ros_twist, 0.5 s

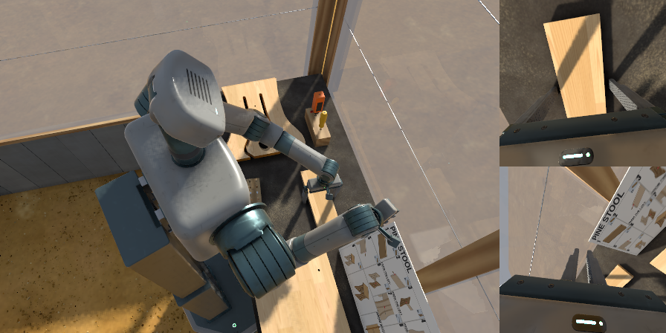R 538 -261 1065, 64 -3 -77, -77 -1 -64, 20. L 529 10 712, 1 0 -100, -94 35 -1, 128. Base. Camera 3 -369 2099, 22 43 -88, 85 -52 -5

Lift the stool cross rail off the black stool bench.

right_twist: {linear: {x: 0.000, y: 0.000, z: 0.000}, angular: {x: 0.00, y: 0.00, z: 0.00}}
right_gripper: {position: 0.020}
left_twist: {linear: {x: 0.000, y: -0.001, z: 0.015}, angular: {x: 0.00, y: 0.00, z: 0.00}}
left_gripper: {position: 0.090}
cmd_vel: {linear: {x: 0.000, y: 0.000}, angular: {z: 0.000}}
